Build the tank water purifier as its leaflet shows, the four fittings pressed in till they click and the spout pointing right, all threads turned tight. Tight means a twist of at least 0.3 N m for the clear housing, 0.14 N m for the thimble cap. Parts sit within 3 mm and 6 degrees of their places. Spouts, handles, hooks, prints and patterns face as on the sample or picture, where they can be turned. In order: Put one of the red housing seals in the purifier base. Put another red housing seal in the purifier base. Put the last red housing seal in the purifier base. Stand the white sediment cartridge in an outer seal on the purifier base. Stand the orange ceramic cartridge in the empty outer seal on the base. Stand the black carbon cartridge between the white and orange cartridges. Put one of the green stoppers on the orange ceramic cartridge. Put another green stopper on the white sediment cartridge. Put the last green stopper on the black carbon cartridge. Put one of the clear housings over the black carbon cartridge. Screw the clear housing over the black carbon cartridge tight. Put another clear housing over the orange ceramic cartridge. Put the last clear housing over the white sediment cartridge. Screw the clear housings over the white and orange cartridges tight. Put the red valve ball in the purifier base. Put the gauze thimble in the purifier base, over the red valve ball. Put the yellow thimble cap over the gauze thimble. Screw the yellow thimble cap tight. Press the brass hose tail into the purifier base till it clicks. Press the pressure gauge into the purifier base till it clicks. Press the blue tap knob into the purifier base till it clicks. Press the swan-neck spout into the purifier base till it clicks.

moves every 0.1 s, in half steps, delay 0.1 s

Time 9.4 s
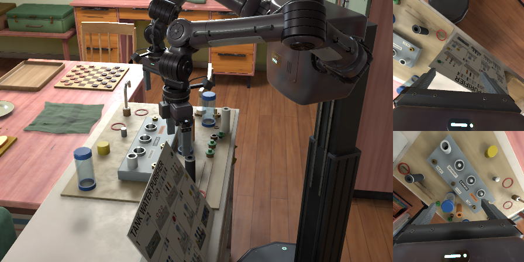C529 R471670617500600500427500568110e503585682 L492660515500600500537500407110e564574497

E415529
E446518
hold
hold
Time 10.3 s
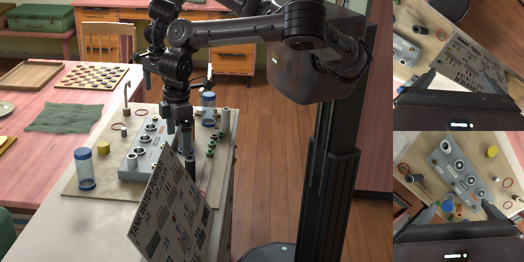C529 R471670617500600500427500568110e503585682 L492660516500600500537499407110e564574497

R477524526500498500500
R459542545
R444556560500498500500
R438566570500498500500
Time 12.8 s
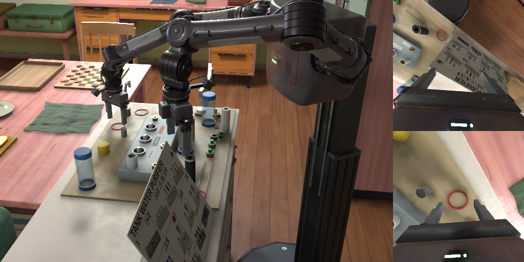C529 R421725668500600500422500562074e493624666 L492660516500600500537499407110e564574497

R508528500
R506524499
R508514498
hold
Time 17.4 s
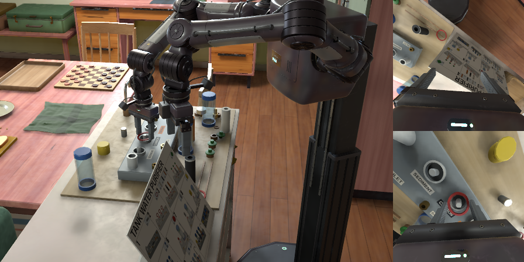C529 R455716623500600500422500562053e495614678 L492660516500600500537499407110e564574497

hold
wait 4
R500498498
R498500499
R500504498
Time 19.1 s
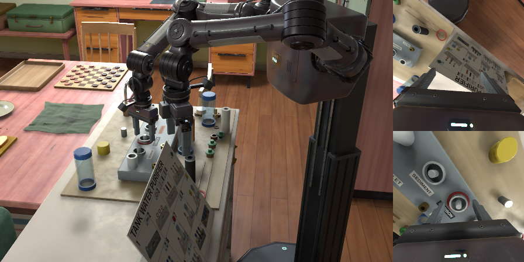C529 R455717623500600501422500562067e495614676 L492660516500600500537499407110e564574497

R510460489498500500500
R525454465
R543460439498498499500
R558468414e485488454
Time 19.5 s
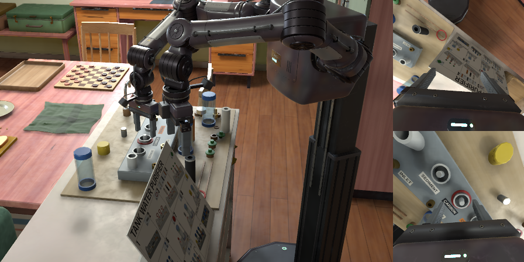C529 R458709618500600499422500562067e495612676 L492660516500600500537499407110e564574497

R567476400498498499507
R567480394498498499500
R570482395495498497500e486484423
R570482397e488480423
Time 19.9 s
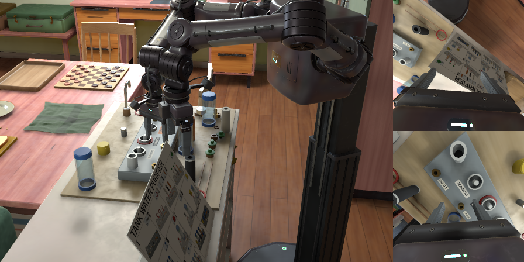C529 R472704595501600497421503561067e491609662 L492660515500600500537499407110e564574497

R568482398496498499500e492492415
R568492398496498499500
R566504398496498499500
R564530405495498497500
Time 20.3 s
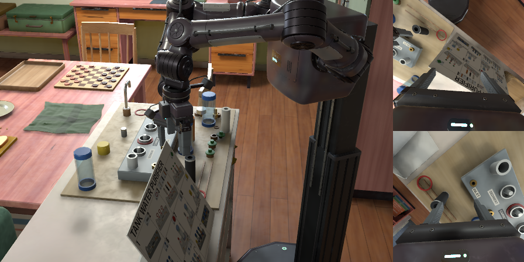C529 R487702572502600494420505560074e490609643 L492660515500600500537500407110e564574497

R559554412
R553566418496498499500e520542411
R547566427e525542424
R534554453e522546452
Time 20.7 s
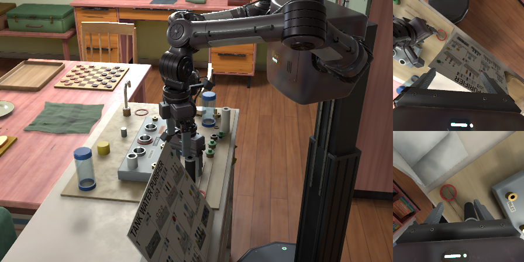C529 R500714552504600492419508558074e494619625 L492660515500600500537500407110e564574497

R518540479498500500500
R505522495
R500506502
hold
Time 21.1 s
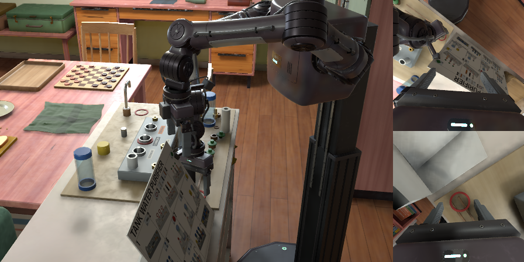C529 R503722547504600491419508558074e496624621 L492660515500600500537500407110e564574497

hold
hold
hold
hold
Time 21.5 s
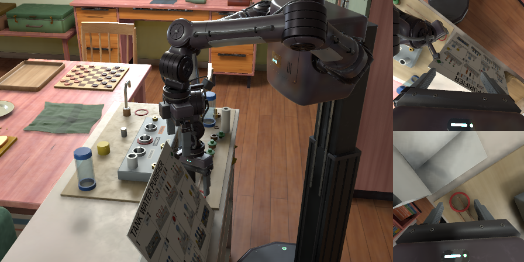C529 R503722547504600491419508558074e496624621 L492660515500600500537500407110e564574497

hold
hold
hold
R499498506
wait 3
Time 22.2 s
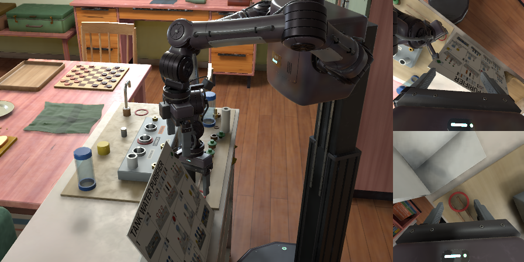C529 R503722548504600491419508558074e496624622 L492660515500600500537500407110e564574497

R503512503
R503526503498498500500
R503530503
R501526504
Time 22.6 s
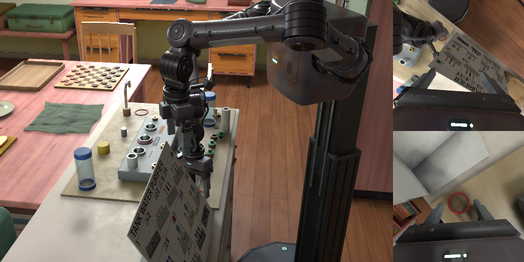C529 R503727548504599491419509558074e497626622 L492660515500600500537500407110e564574497

R500514502
R500502502
hold
R501498504500500500479
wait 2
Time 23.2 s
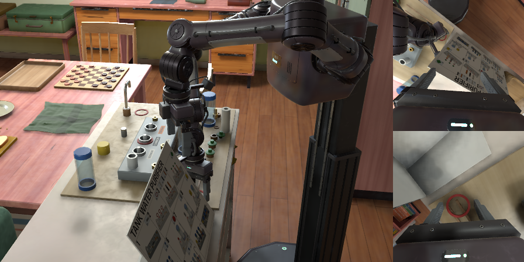C529 R503729548504599491419509558074e497627622 L492660515500600500537500407110e564574497

hold
hold
hold
hold
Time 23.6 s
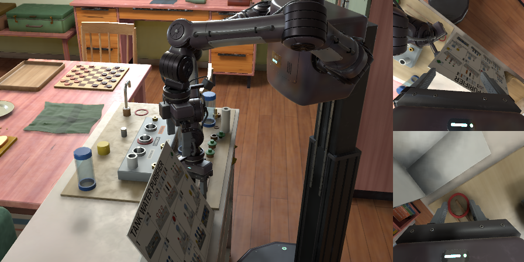C529 R503729548504599491419509558053e497627622 L492660515500600500537500407110e564574497

hold
R501478504
R499452506
R489422515498500500500
R480402527499500502500e481440540
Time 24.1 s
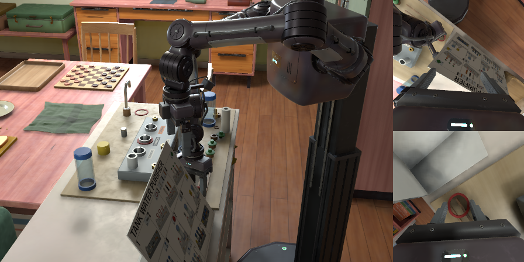C529 R502719549504599490419509558053e495622625 L492660515500600500537500407110e564574497

R466402539499502504500
R455418552497502505500
R438452568497502505500
R423482582496502507500
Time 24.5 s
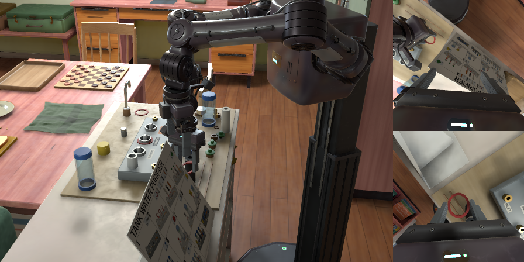C529 R493702558500599488419507558053e491612639 L492660515500600500537500407110e564574497

R414502590496502509500e493492592
R413512592496504509500e501496582
R414516590496504509500e505502581
R416520590494504510500e510504576
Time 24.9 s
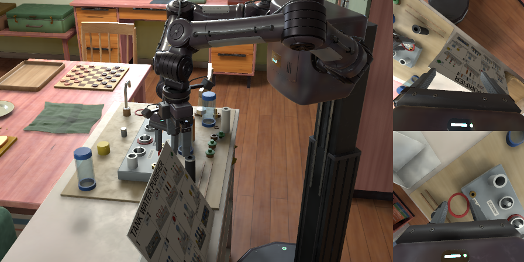C529 R474703578494599485420504560053e491611660 L492660515500600500537500407110e564574497

R420522587496502509500
R428518577496502509500
R447514556
R466512537497502505500
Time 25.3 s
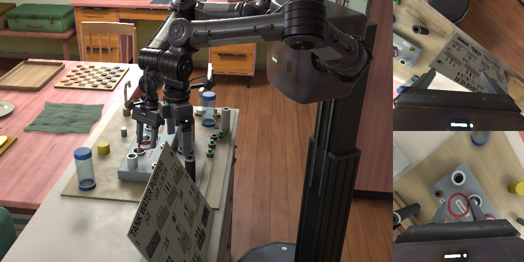C529 R456708596487597482421501562053e493612672 L492660516500600500537500407110e564574497

R479518523
R485526516
R494526510
R500518502
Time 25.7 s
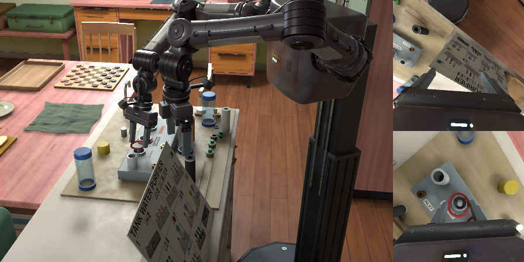C529 R451713601486597481421501562053e494615674 L492660516500600500537500407110e564574497

R502510500
R502508500
hold
hold
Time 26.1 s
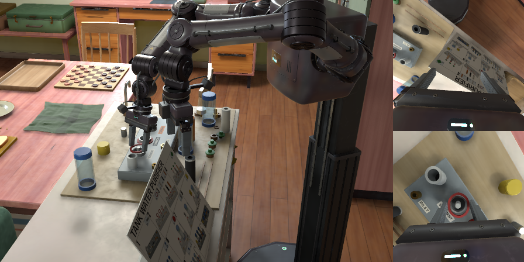C529 R451716601486597481422500562053e494616673 L492660516500600500537499407110e564574497

hold
hold
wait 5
R503498497
hold
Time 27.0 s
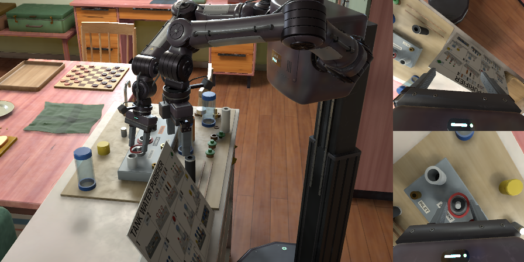C529 R451716600485597481421500562053e494616673 L492660516500600500537499407110e564574497

R504498499
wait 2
R504500501
R504502501502500500500
R504504501
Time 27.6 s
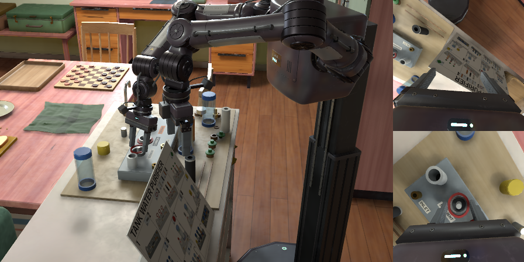C529 R452716600486597481422500562053e494616673 L492660516500600500537499407110e564574497

R502504500502500500514
hold
hold
hold
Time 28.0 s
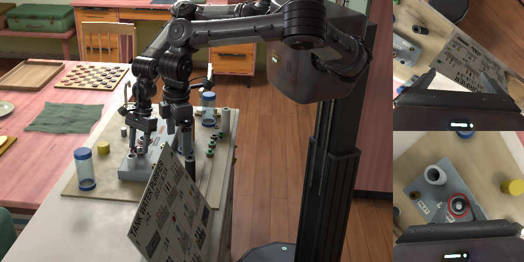C529 R451717600486597482421500562053e494616672 L492660515500600500537500407110e564574497

hold
hold
hold
hold
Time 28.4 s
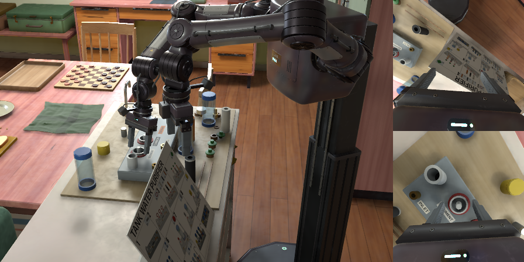C529 R451717600486597482422500562067e494616672 L492660516500600500537499407110e564574497

R503478503
R503460514500504500500
R500460543501510498500e508476527
R497472575503516493500
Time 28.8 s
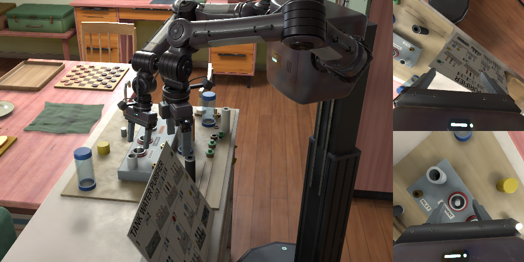C529 R451711605486598483424500565067e495613677 L492660515500600500537500407110e564574497

R493484600502522491500
R491496619502526491507
R490500626502528491500
R493500627504528491500e530494550
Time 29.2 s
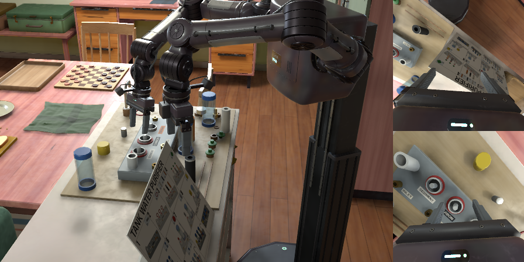C529 R449709630490599487438504578067e502612691 L492660516500600500537500407110e564574497

R492498625504528493500
R492496623504528493500
R492500625506528492500
R490506624506528492500
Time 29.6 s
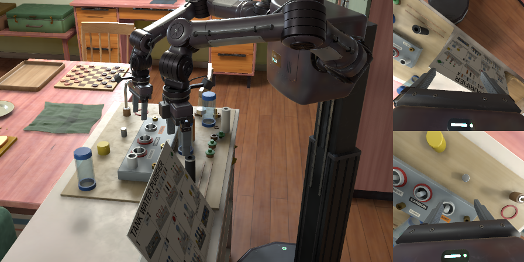C529 R447709658494599492456504590074e510612701 L492660516500600500537499407110e564574497

R490508624504528493500
R491510621505528495500
R493510617507528494500e498500499
R494508606507526494500e489502490
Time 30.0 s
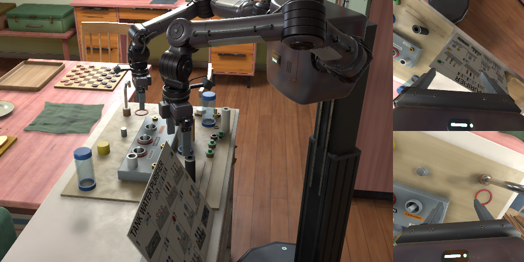C529 R444712686498600497477503597074e513613704 L492660516500600500537499407110e564574497

R494506579505518497500e489504486
R498510552504512499500
R499522529502508500500
R502536518502504500500
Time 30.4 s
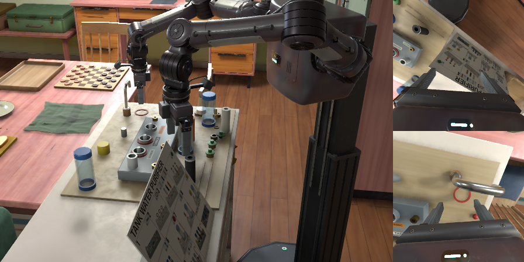C529 R443715699500600499488501599074e511614702 L492660516500600500537499407110e564574497

R502544510
R502542501
R503524497
hold
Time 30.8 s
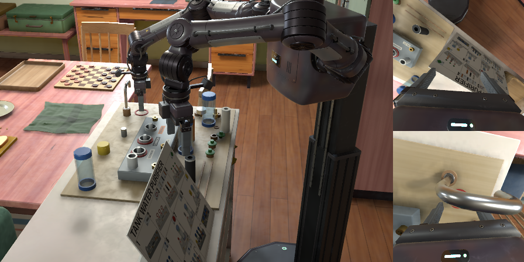C529 R443724701500600500488500599074e509618700 L492660516500600500537499407110e564574497

hold
R504496499
hold
hold
hold
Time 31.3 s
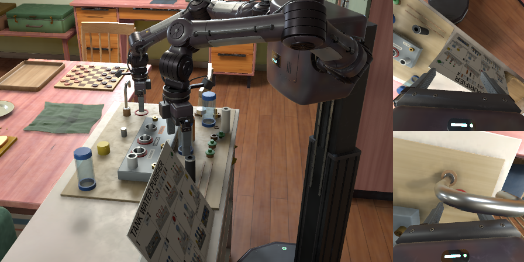C529 R442724700500600500488500599074e509618700 L492660516500600500537499407110e564574497

hold
hold
R503496497
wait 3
R504510499
R502524500
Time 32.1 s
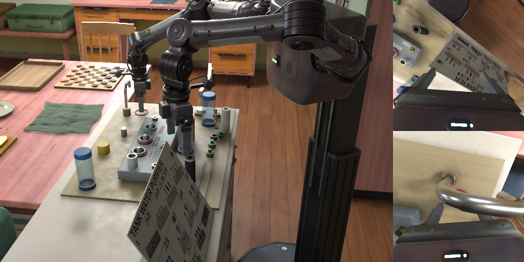C529 R442725700500600500488500599074e509618699 L492660516500600500537499407110e564574497

R502528500
R502524500
R503514497
hold
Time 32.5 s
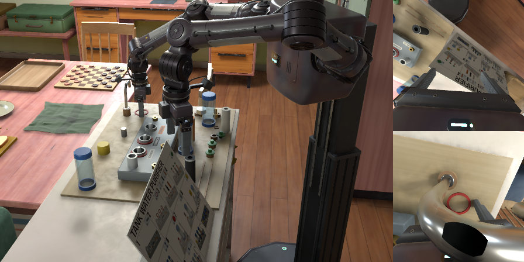C529 R442730700500600500488500599074e507621697 L492660516500600500537499407110e564574497

hold
R504500499500500500479
hold
hold
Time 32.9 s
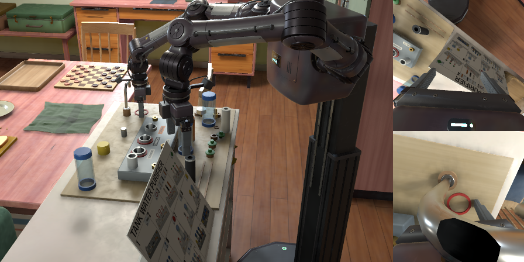C529 R442730700500600500488500599064e507621697 L492660516500600500537499407110e564574497

hold
hold
hold
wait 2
R504478499
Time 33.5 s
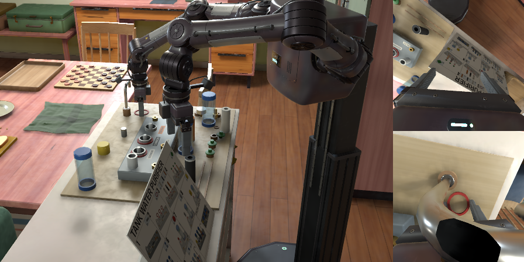C529 R442730700500600500488500599053e507621697 L492660516500600500537499407110e564574497

R504454499
R505430497
R508420492
R509438486500498500500
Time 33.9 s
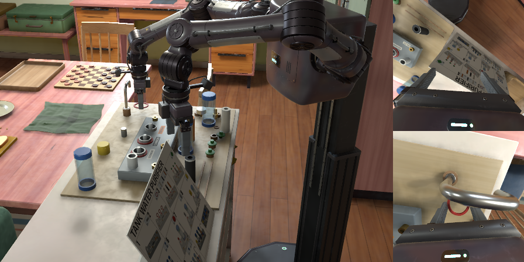C529 R443717700500600500488500599053e511616702 L492660516500600500537499407110e564574497

R509464475e500484500
R514482456500494500500e498486500
R521486431500490500500
R529488407500488498500
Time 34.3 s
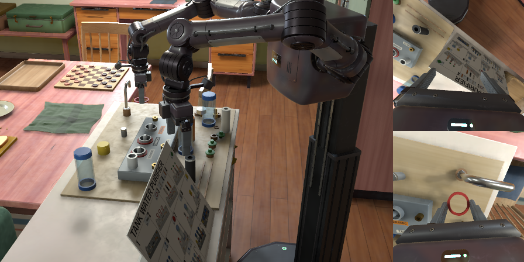C529 R445712690499600500484500599053e513613704 L492660516500600500537499407110e564574497

R535486387500486500500
R540486380500484500500
R540488380500482500500
R536492383500484500500e469492464
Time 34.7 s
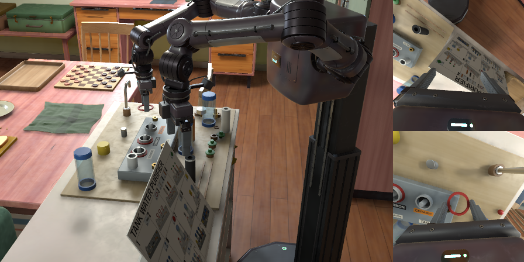C529 R453709664499600500472499596053e511612702 L492660516500600500537499407110e564574497

R534498391500486498500
R524514420498488499500
R517528451498492500500
R509526477
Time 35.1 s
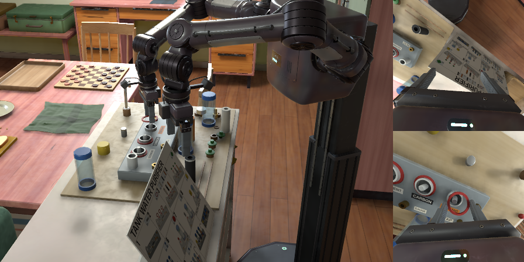C529 R458713646500600500463500593053e505613695 L492660515500600500537500407110e564574497

R505518495
R502512501
R502506500
R502502500
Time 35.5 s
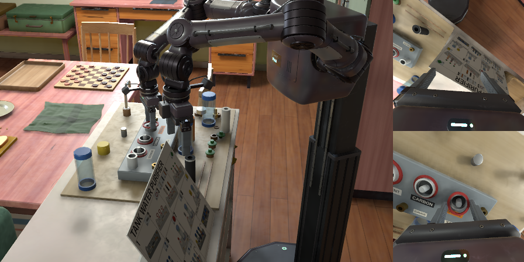C529 R458716645500600500463500593053e505614694 L492660516500600499537499407110e564574497

hold
hold
hold
hold
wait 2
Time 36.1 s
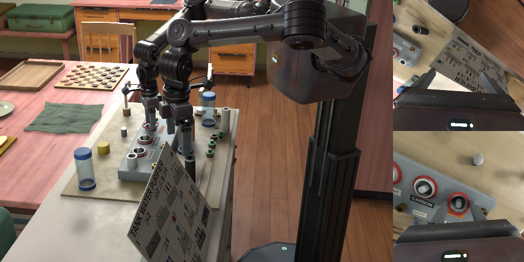C529 R458716645500600499463500593053e505614694 L492660516500600500537499407110e564574497

R504500499502500500500
hold
R504502499
R504504499500500500514
hold
